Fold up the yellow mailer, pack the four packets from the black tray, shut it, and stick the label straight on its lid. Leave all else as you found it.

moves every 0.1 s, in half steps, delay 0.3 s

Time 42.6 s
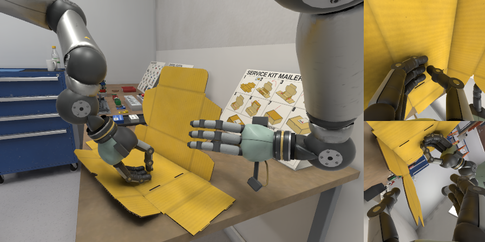C517 R517544363415515550449452429106t500437645i523561647m500561647r477561647e520476293 L475568371547583530570444545002t500513644i523497645m500493645r477497646e414473411

R481486478460522495500 L433454519495488507500t500510505m500497502r500493504e502408512
R480482481454524491500 L416452526493484508500e498386505
R478480480450528489500 L401456523496482509500m500500501e501386493
R472482483450532489500 L395476504497484506500t500501501m500502500e512412473
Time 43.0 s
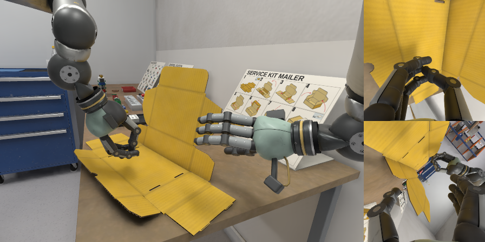C517 R519541354424533556438438452106t500437645i523561647m500561647r477561647e521472271 L465555374540587529570450552000t500503640i523505642m500491646r477505642e413459415

R469488490449532487500 L400504480497490506500t500499500m500504499e523462464
R467496507452532483500 L417530466t500498500e536516457
R463502528455534477500 L436550467501498502500t500497500m500503500e541546454
R455512543458534473500 L464566481t500497500m500503500e526566472
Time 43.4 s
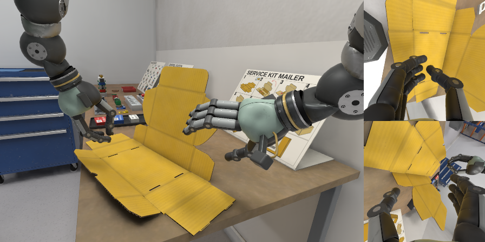C517 R515538349439558554427432490106t500437645i523561647m500561647r477561647e518468252 L446547378533590529566456561006t500513645i523496646m500490647r477496646e414437413

R453514551457534469500 L487562493t500497500e506572499
R452516557458532466500 L496536500t500497500
R451520560461532467500e523510648 Lt500496500
R453524559461534467500e515486675 L497500499t500489495i500506497m500507497r500506498
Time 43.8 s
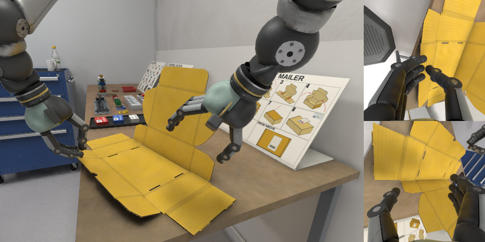C517 R508539354462582542421447531106t500437645i523561647m500561647r477561647e518466253 L433557371531590529565457563000t500511645i523496647m500493647r477496646e421445405

R455532555462532469500e498472689 Lt500479488i500512495m500513494r500512495
R461554549470522475500e482472664 Lt500479488i500511495m500514494r500511495
R470580540482514485500e474480625 Lt500488493i500504498m500511495r500504498
R478590531492508493500e474492585 Lt500496498i500496502m500509497r500496502
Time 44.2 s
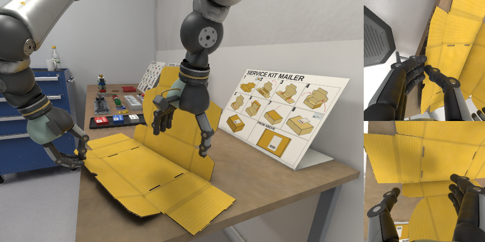C517 R499544366491598520424481562106t500437645i523561647m500561647r477561647e523468283 L432562371531590530565457563000t500508645i523497646m500494647r477497646e421451406

R487580521e479508553 Lt500503501i500492504m500505499r500492504
R491544509e489510522 Lt500504500i500493503m500504498r500492503
Lt500503500r500495502
R497498499 Li500498501
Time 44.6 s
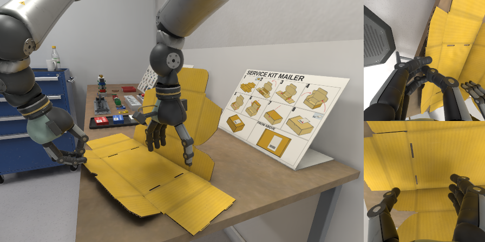C517 R493560376505600505431500572106t500437645i523561647m500561647r477561647e518463311 L432562371531590529565457563000t500504643i523505643m500492648r477505643e421451406

Lm500503499
R497502499 Li500498501m500501500r500499500
R497512499 Lt500509501i500489501m500492501r500489501
R497520499 Lt500522502i500478502m500478501r500478502
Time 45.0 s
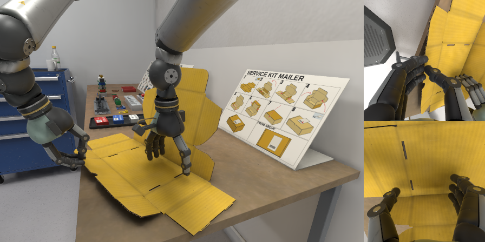C517 R492566377505600505431500572106t500437645i523561647m500561647r477561647e517464314 L432562371531590530565457562000t500509644i523498646m500493647r477498646e421451406

R497522499 Lt500528501i500475501m500474500r500474501
R498524501 Li500481500m500478499
R498524501 Li500484499r500485499
R499528498 L497502499r500491499
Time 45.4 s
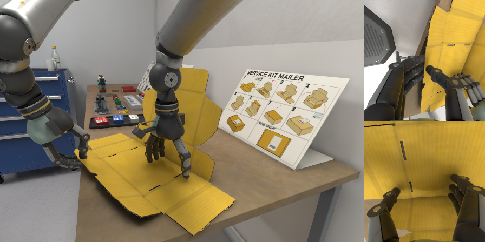C517 R492568377505600505431500572106t500437645i523561647m500561647r477561647e517466314 L432562371531590530565457563011t500516645i523489647m500486648r477489647e421451406

R499530498 L502508503t500502500
R498530497498500497500 L506514506
R500528496i500502501 L507516508
Rt500502501 L507514508
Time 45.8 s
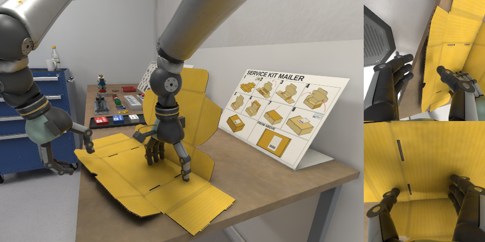C517 R492570377504600505430499572106t500436645i523560646m500561647r477561647e516467314 L432562371531590530565457562054t500537645i523467647m500465647r477468647e421451406

R500528496i500503502 L506512506
L505512504
Rt500503501i500503502
L500502500498500501500
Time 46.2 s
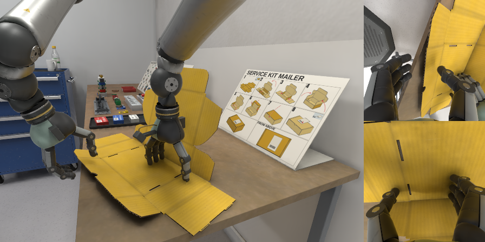C517 R492570377504600505430499572107t500436644i523560645m500561647r477561647e516467315 L433565372531590530565457562055t500537645i523465647m500464647r477465646e420453407

hold
Ri500504501
Rt500503501 L499498503
hold
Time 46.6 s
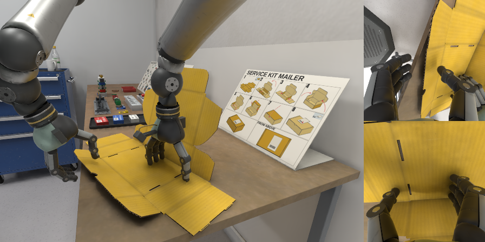C517 R492570377503600505430499572106t500436645i523560646m500561647r477561647e516467314 L434567372531590530565457563055t500537645i523465647m500464647r477465646e420454408

Ri500504501
hold
Ri500505501
hold
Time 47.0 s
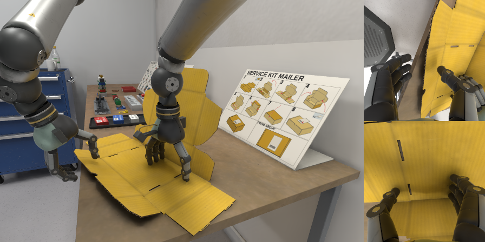C517 R492570377503600505430498572106t500437645i523560647m500561647r477561647e516467314 L434567373531591529565458563055t500537645i523465647m500464647r477465646e419454408

L501500502
Rt500503501i500505500
L501500502
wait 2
Rt500503502i500505500 L513498516
L528498530
L533492534
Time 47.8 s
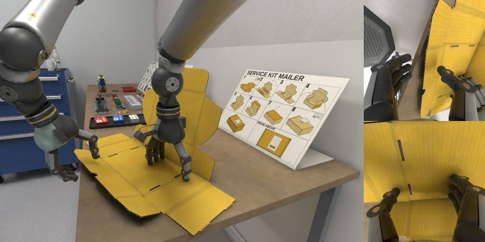C517 R492570377503600505430498572105t500437645i523561647m500561647r477561647e516467314 L434567373531591529565458563055t500537645i523465647m500464647r477465646e419454408

L531482531498500501500
Rt500503501i500506500 L531468531493500504500
L535458533489500509500
Ri500506499 L540462539484500516500e454448542
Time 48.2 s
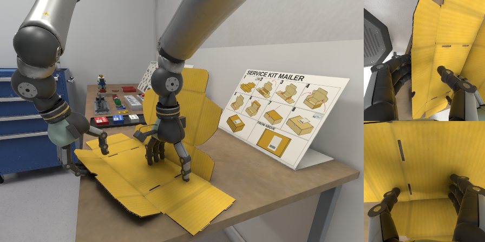C517 R492570377503600505430499572105t500437645i523560647m500561647r477561647e516467314 L440565378530591529565458563055t500537645i523464647m500464647r477465646e416452412

L548474544479500523500i500501500m500501500
Rt500503500 L552486549477500524500i500502500m500502500
L555498549478500522500i500503500m500504500r500503500
Ri500506500 L552510549480500518500i500504499r500504500
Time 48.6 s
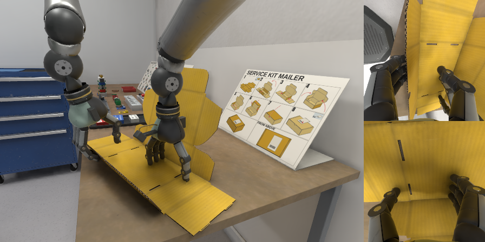C517 R492570377503600505430499572105t500438646i523561647m500561647r477561647e516467314 L447558385521595521569470566057t500537645i523463647m500463647r477463647e408442421

L549522546483500514500i500505499m500505499r500505500
Rt500502501 L539530538489500509500i500506499m500506499
L527532528494500506500r500505500
L516522516r500505500
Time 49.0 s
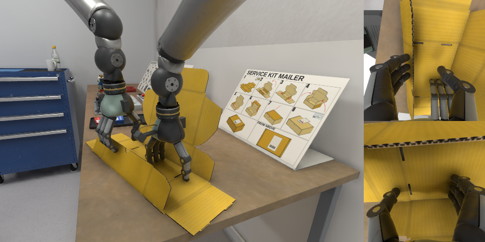C517 R492570377504600505431499572105t500438645i523561646m500561647r477561647e516467314 L457559395505600505572492569057t500537645i523462647m500462647r477462647e404441424

Li500508500m500508500r500508500
Li500510500m500510500
Li500511500r500510500
Li500512499m500511499r500511499
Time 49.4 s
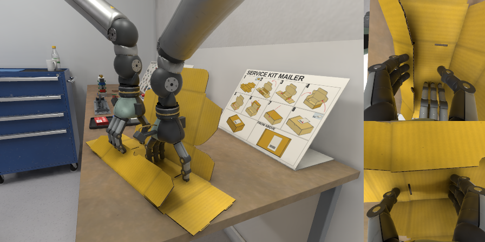C517 R492570377504600505431499572105t500437645i523561646m500561647r477561647e516467314 L461562398500600500572500569059t500537645i523460646m500460646r477460647e406445423

Li500513499m500512499r500512499
L508514509504498495500i500513499m500513499r500512499
Ri500507501 L509514511i500514499m500513499r500513499
Li500514499m500514499r500513499
L509514511i500515499r500514499
Li500515499m500514499
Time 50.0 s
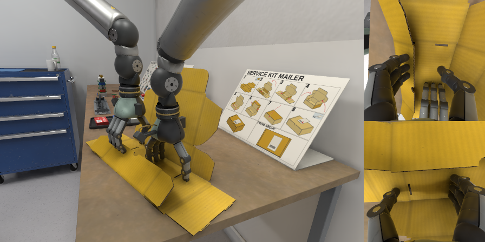C517 R492570377504600505431499572106t500437645i523561646m500561647r477561647e516467314 L461562398499600499572501569058t500537645i523461646m500461647r477461647e406446423

Li500515499m500514499r500514498
Ri500507499 Lm500514499
Li500515498m500514498
Lm500514498r500513498
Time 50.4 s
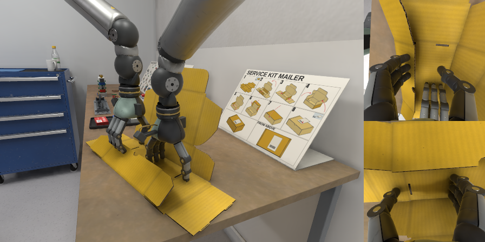C517 R492570377503600506431498572105t500438645i523561647m500561647r477561647e516467314 L460562398499600499573502569056t500537645i523463647m500463647r477463647e406446423

Ri500507499 Li500515498r500513498
Lm500514498r500513498
Ri500507499 Lr500513498
hold
Rt500501501i500507499
Lr500513498
Ri500507499
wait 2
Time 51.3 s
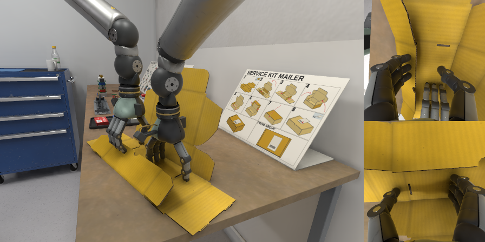C517 R492570377504600505431499572105t500438645i523561647m500561647r477561647e516467314 L460562398499600499573502569055t500537645i523465647m500465647r477465647e406446423

hold
Ri500508499
Rt500501500
hold
Li500514498
hold
Ri500507499
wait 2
Ri500504500 Li500512499r500511499
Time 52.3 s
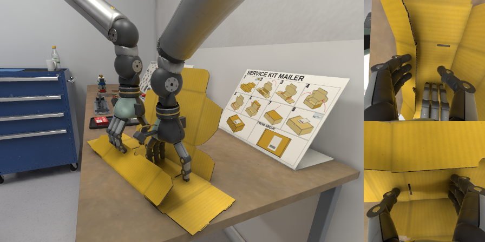C517 R492570377504600505431499572105t500437645i523562646m500561647r477561647e516467314 L460562398499600499573502569054t500537645i523465646m500465646r477465646e406446423

Lm500511499
Rt500502501i500503501 L508510507i500511499r500510499
Ri500502501 L496496497507498492500m500510499
L482480485512498489500i500510499m500509499r500509499
Ri500501501 L470474471515498485500i500507499r500506499e488470507
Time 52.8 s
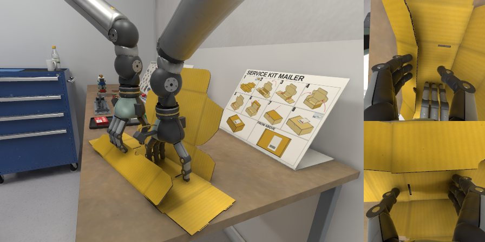C517 R492570378504600505431499572106t500437644i523564646m500561647r477561647e516468315 L460562398499600499573501569053t500537645i523467646m500467646r477467646e406446423

Rt500503501 L461478462516498484500i500502500m500502500r500501500
Ri500500501 L459486463515500485500i500498500m500498500r500498500
L466496468513500486500i500494501m500496501r500493501
Rt500503502i500499502 L472502474513500486500i500491501m500493501r500492501
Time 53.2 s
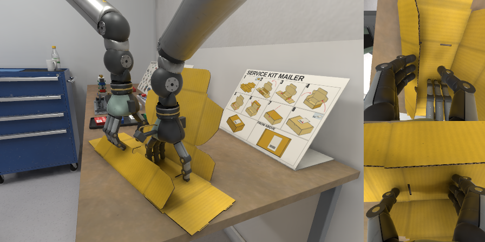C517 R492570378504600505431499572107t500436644i523564646m500561647r477561647e516467315 L457558395506600505572492569045t500537645i523475646m500475646r477474646e404442424

Rt500504502 L474504478512500489500i500492501m500492501r500493501
Ri500498502 L483502486
Li500497500m500496500
L500500500500500500500
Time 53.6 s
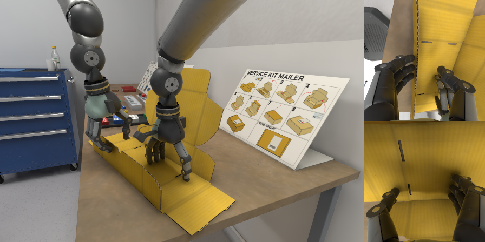C517 R492570378504600505431499572107t500436645i523564646m500561647r477561647e516467314 L450556388517597516570477567048t500537645i523471646m500471646r477469646e404440424

Ri500497501
Rt500505501 L500496500t500501500i500498500m500498500r500498500
L498470501502500499500t500504500i500495500m500495500r500494500
Ri500496502 L496442505503502496500t500505500i500495500m500495500
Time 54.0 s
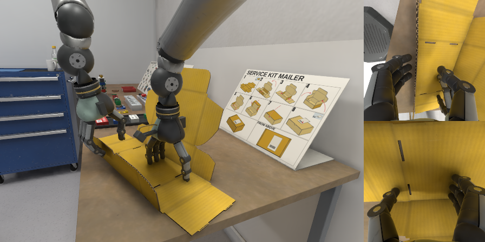C517 R492570378504600505431499572107t500436645i523563646m500561647r477561647e516467315 L448557387520596519569473567054t500537645i523465647m500465647r477466647e405440423

L493430516497504495500t500504500e457446522
Ri500495502 L491438533485504494500e420448545
Rt500506501 L489466563469504494500e371474572
Ri500494502 L488492589456506495500e336512585
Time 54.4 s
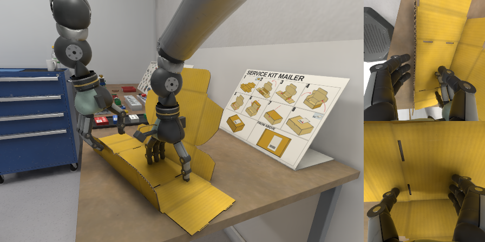C517 R492570378504600505431499572107t500436645i523563646m500561647r477561647e516467315 L448550387521596519569471566060t500540645i523462647m500462647r477461647e404435424

Ri500493503 L488508605448508493500e332550573
L488512614443506493500
Ri500493503 L485524609452506492500
Rt500507502i500492503 L485540600465504494500e446568514
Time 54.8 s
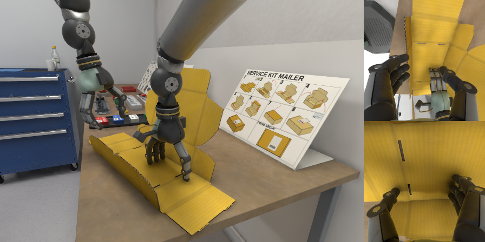C517 R492570378504600505431499572106t500436645i523564646m500561647r477561647e516467315 L446542399525597500571482568064t500542645i523460647m500460647r477460647e379430437

L486558586480502497500
Rt500508502 L491568574492500498500
L511562560
Rt500509502i500492503 L532556553
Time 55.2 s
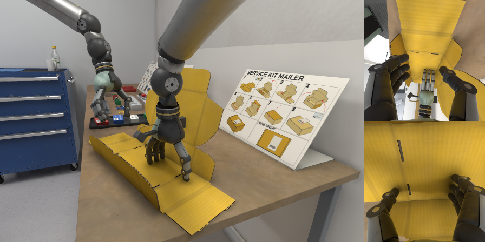C517 R492570378504600505431499572107t500436644i523563646m500561647r477561647e516468314 L442547422528590466573503568064t500542645i523460647m500460647r477460647e356443444

L550542527
Ri500491502 L554532495
Rt500510502 L550522467
L540514452
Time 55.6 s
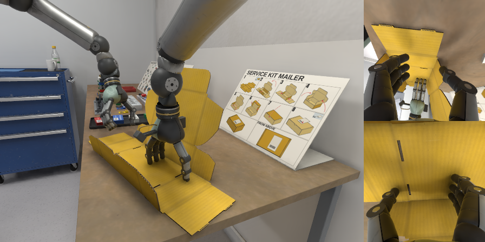C517 R492570378503600505431499572108t500435645i523562646m500561647r477561647e516468314 L444560436529588462574505567064t500542645i523460647m500460647r477460647e362453444

Rt500511502 L524508461
Ri500490503 L511504482
hold
Rt500511503
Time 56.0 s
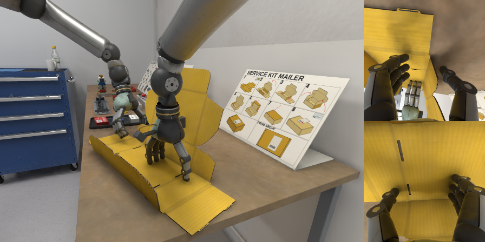C517 R492570378504600505431499572108t500435645i523562646m500561647r477561647e516468314 L454566431529588462574505568064t500542645i523460647m500460647r477460647e372458442

Ri500489503
Rt500512502 L486498487501500502500
Rt500512502i500488503 L465494467502500503500
L461488451504500503500e471478509
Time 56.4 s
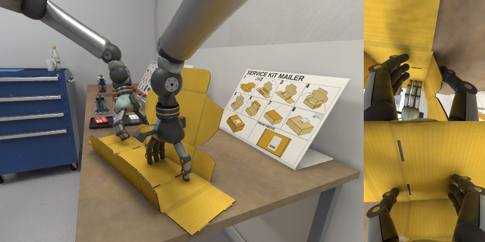C517 R492570378504600505431499572107t500436645i523563646m500561647r477561647e516468314 L456566429529588462573505568064t500542645i523460647m500460647r477460647e372458441

Rt500512502 L470486441505500504500e482480505
Ri500487504 L488486438503500505500
Rt500513502i500487504 L505488435503502505500
Ri500486504 L521492440506502506500t500498500
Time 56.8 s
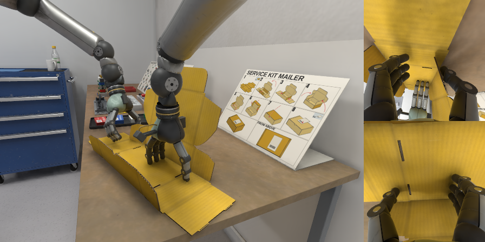C517 R492570378504600505431499572107t500436645i523563646m500561647r477561647e516468314 L449564421528589465573504568065t500543645i523460647m500460647r477460647e368455443

Ri500486503 L534496446505500504500
L530498463502500503500t500497500
Ri500485503
L488494520499500498500
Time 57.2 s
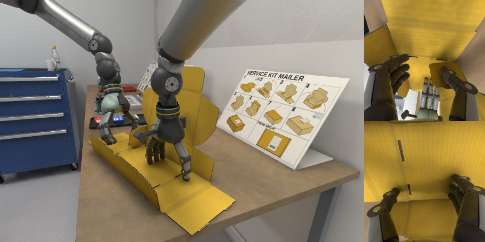C517 R492570378504600505431499572107t500436645i523563647m500561647r477561647e516467314 L451562408524591468573505568065t500543645i523460647m500460647r477460647e370454442

Rt500513501i500484502 L467486551495500496500
Rt500514501 L465460556
L475430546t500501500e457450510
Ri500484503 L460434515508502507500e470442503
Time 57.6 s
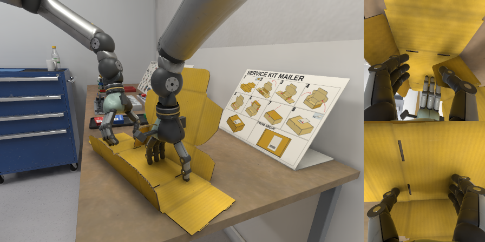C517 R492570378504600505431499572106t500436645i523563647m500561647r477561647e516467314 L452561408524591468573505568063t500541645i523460647m500460647r477460647e373454441

Rt500514502i500484503 L430464482523502521500e490446499
L411496463536502528500t500501500e518456492
Ri500483503 L408518458542502529500
L438546471537500516500
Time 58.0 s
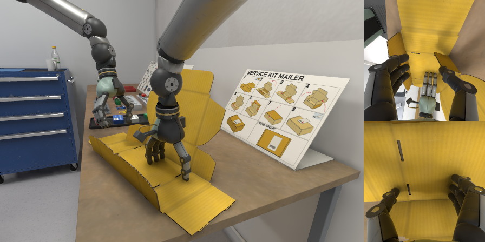C517 R492570378504600505431499572106t500437644i523562646m500561647r477561647e516468314 L443550415522593471573504568063t500541645i523460647m500460647r477460647e363445444

Rt500514503 L482568492528500501500e533552498
Ri500482504 L510570510517500490500e513568502
Rt500514503 L527556524509500488500
L540530535500500488500
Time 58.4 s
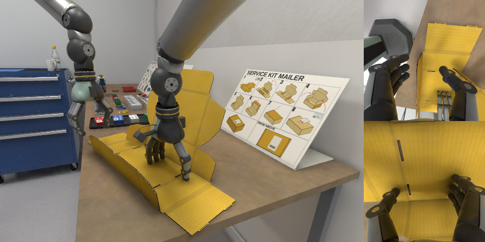C517 R492570378504600505431499572106t500437644i523562646m500561647r477561647e516467314 L427555409508600497573496568063t500541645i523460647m500460647r477460647e368439442

L551504538492502491500
Ri500481503 L559494527488504495500
L561496507485504497500
L559502487484508500500r500504500
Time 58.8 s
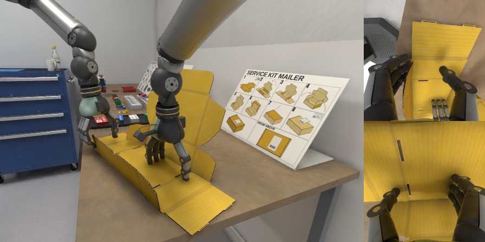C517 R492570378504600505431499572106t500437645i523562646m500561647r477561647e516468314 L434565414515599501573488567064t500541645i523460647m500460647r477459647e370450442

Rt500515502 L554508474486510503500r500504499
Ri500481503 L548510466490510506500
L542506465494510506500
Ri500480503 L536504466500512504500t500501500r500502500e555502476
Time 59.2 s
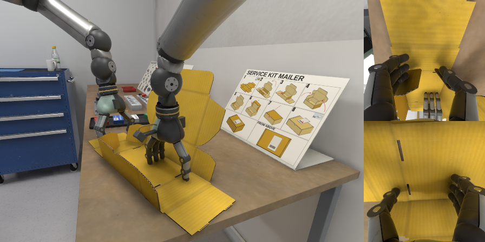C517 R492570378504600505431499572106t500437645i523562646m500561647r477561647e516468314 L446565415516598490576494564064t500541645i523460647m500460647r477458647e374452441

L533502468505512504500e556496473
L530500467507510505500
L530500467507510505500
L520502478506508503500r500499501
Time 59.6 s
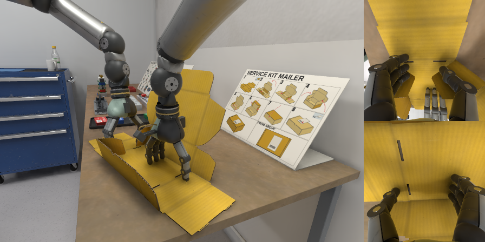C517 R492570378504600505431499572106t500437645i523562646m500561647r477561647e516468314 L455566407511598485582500558064t500541645i523460647m500460647r477461646e386454436

Ri500479503 L509502491
Lr500498500
Lt500502500
hold
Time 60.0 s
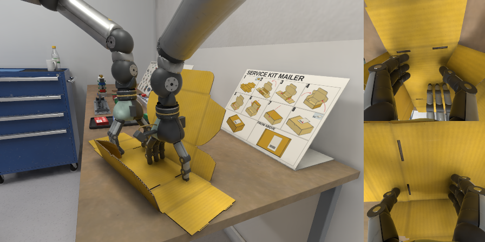C517 R492570378504600505431499572106t500437645i523562646m500561647r477561647e516467315 L460566402507599489585499552064t500541645i523460647m500460647r477461647e396453431

Lt500506500i500496500m500496500r500494500
Ri500478503 Lt500510500i500493500m500493500r500490500
Lt500514499i500490500m500490500r500485500
Lt500514499r500487499
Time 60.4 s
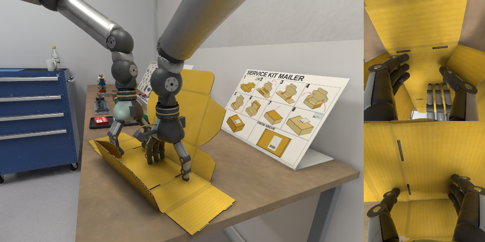C517 R492570378504600505431499572106t500437645i523562646m500561647r477561647e516467315 L460566402507599490585499553064t500542645i523460647m500460647r477460647e396453431

Lt500511499r500489499
Ri500477503
Lr500496499
Lt500502500r500499500
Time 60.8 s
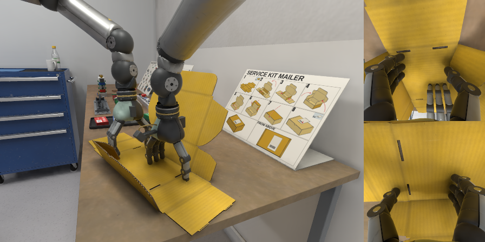C517 R492570378504600505431499572106t500437645i523562646m500561647r477561647e516467315 L460566402507599490585499553086t500554645i523451647m500451647r477447647e396453431

Lt500501500
Lt500496501m500501500r500501501
Lt500488501i500503500m500503500r500505501
Ri500476503 Lt500481500i500507500m500507500r500509501
Lt500476499i500511500m500510500r500512501
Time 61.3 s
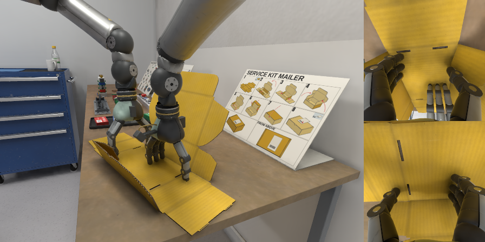C517 R492570378504600505431499572106t500437645i523562646m500561647r477561647e516467315 L460566402507599490585499553090t500558644i523450647m500450647r477444646e396453431

Lt500484499i500507500m500507500r500509500
Lt500496500i500501500m500501500r500505500
Lt500506500i500496500m500497500r500499499
Ri500475503 Lt500510501i500495500m500495500r500496500
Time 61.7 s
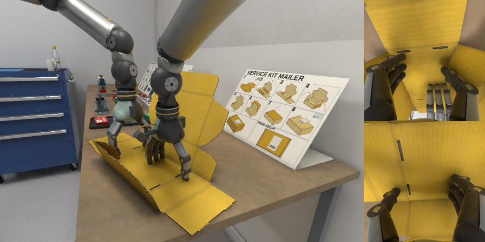C517 R492570378504600505431499572106t500437645i523562646m500561647r477561647e516467315 L460566402507599490585499553068t500542645i523456647m500456647r477452647e396453431

Lt500510500i500495500m500495500r500495500
Lt500509500i500496500m500495500
Rt500514502 Lt500507500i500497500r500496500
Lt500506500i500497500
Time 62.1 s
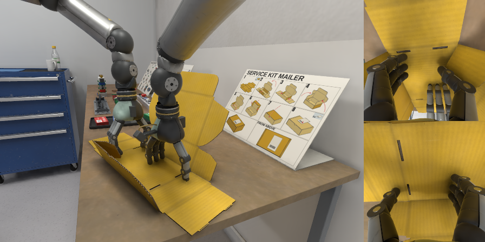C517 R492570378504600505431499572106t500437645i523562646m500561647r477561647e516467315 L460566402507599490585499553065t500539645i523456647m500456647r477456647e396453431

Lm500498500
Ri500474503 Lt500504500r500497500
hold
hold
